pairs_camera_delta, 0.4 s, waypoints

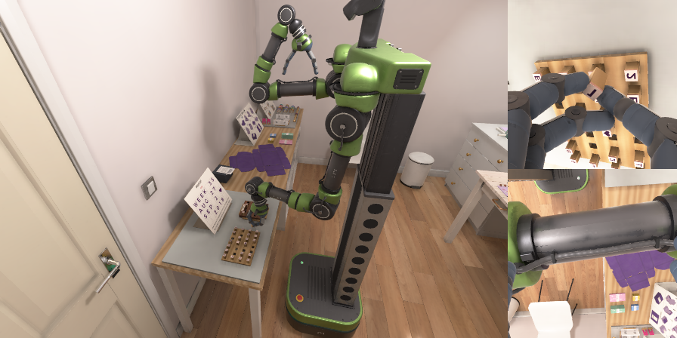R 217 -461 1114, 4 83 56, -98 -9 20, 126, tips 0 -75 146, 12 74 147, -12 74 147. L -6 290 1263, -30 77 56, 82 52 -26, 0, tips 0 12 145, 12 -11 145, -12 10 129. Base. Camera 1831, -3 -83 -56

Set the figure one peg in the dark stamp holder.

R: rotation rx=+0.0 ry=+0.0 rz=+0.1 | L: position x=+35 y=-53 z=+85 rotation rx=-1.1 ry=+28.9 rz=+16.0 thumb thumb_x=+0 thumb_y=-8 thumb_z=-3 index index_x=+0 index_y=+7 index_z=-2 middle middle_x=+0 middle_y=+2 middle_z=-1 | base forward=+0 left=+0 turn_left=+0.0
